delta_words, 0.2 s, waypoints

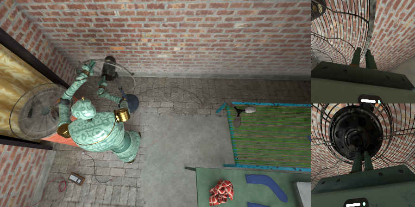R -655 1303 923, 4 -4 100, -84 53 5, 9. L -633 1010 892, 38 -1 92, -4 -100 1, 16. Base. Camera 2359, -4 91 40, 100 4 0

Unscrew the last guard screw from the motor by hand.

R down 1 tipnear 1 cw 1 tipright 27 close 9 L up 2 tipaway 1 tipleft 1 close 16 B500500500
